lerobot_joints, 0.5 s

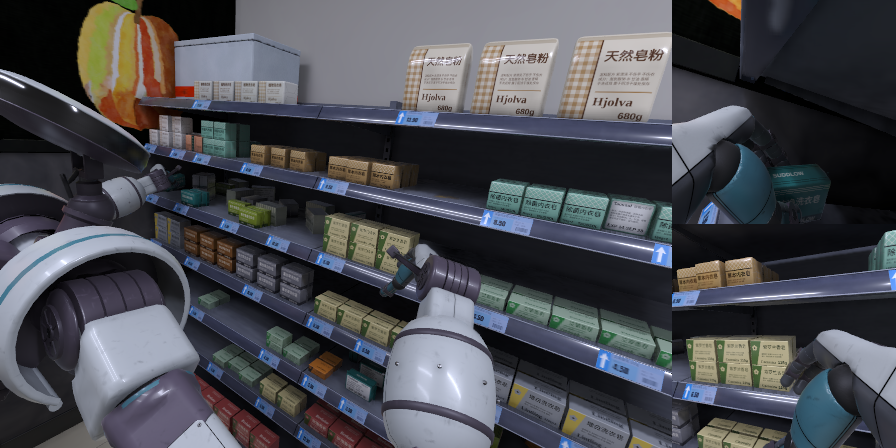R joints 23 65 33 122 95 -54 25, 615 -403 1179, 31 65 -70, 91 0 41, 74, tips 22 11 153, 30 105 155, 6 106 154. L joints 68 69 -18 80 -2 -58 113, 806 897 1196, 79 40 -47, 16 -87 -47, 34, tips 21 -28 153, 30 -84 154, 6 -80 154. Torso joints 421. Base. Camera -99 -693 1501, 80 54 -26, 58 -81 10
{"right_j1.pos": 22.6, "right_j2.pos": 64.5, "right_j3.pos": 32.7, "right_j4.pos": 121.6, "right_j5.pos": 95.0, "right_j6.pos": -54.0, "right_j7.pos": 24.8, "right_grip.pos": 62, "right_thumb_x.pos": 21.9, "right_thumb_y.pos": 10.7, "right_thumb_z.pos": 153.2, "right_index_x.pos": 29.6, "right_index_y.pos": 105.1, "right_index_z.pos": 154.5, "right_middle_x.pos": 5.6, "right_middle_y.pos": 105.7, "right_middle_z.pos": 154.2, "left_j1.pos": 67.9, "left_j2.pos": 69.2, "left_j3.pos": -18.4, "left_j4.pos": 79.6, "left_j5.pos": -2.0, "left_j6.pos": -58.2, "left_j7.pos": 113.1, "left_grip.pos": 28, "left_thumb_x.pos": 20.7, "left_thumb_y.pos": -28.0, "left_thumb_z.pos": 153.1, "left_index_x.pos": 30.3, "left_index_y.pos": -84.1, "left_index_z.pos": 154.4, "left_middle_x.pos": 6.1, "left_middle_y.pos": -79.8, "left_middle_z.pos": 154.3, "t1.pos": 421.2, "forward.pos": 0.0, "left.pos": 0.0, "turn_left.pos": 0.0}

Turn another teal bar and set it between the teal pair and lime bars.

{"right_j1.pos": 22.5, "right_j2.pos": 64.5, "right_j3.pos": 32.7, "right_j4.pos": 121.6, "right_j5.pos": 95.0, "right_j6.pos": -54.0, "right_j7.pos": 24.7, "right_grip.pos": 63, "right_thumb_x.pos": 21.8, "right_thumb_y.pos": 10.8, "right_thumb_z.pos": 153.2, "right_index_x.pos": 29.6, "right_index_y.pos": 105.0, "right_index_z.pos": 154.5, "right_middle_x.pos": 5.7, "right_middle_y.pos": 105.7, "right_middle_z.pos": 154.1, "left_j1.pos": 50.4, "left_j2.pos": 77.0, "left_j3.pos": -5.0, "left_j4.pos": 93.7, "left_j5.pos": 6.4, "left_j6.pos": -58.0, "left_j7.pos": 136.1, "left_grip.pos": 16, "left_thumb_x.pos": 23.9, "left_thumb_y.pos": -53.4, "left_thumb_z.pos": 146.9, "left_index_x.pos": 29.8, "left_index_y.pos": -70.2, "left_index_z.pos": 150.9, "left_middle_x.pos": 6.5, "left_middle_y.pos": -70.6, "left_middle_z.pos": 151.1, "t1.pos": 421.6, "forward.pos": 0.0, "left.pos": 0.0, "turn_left.pos": 0.0}
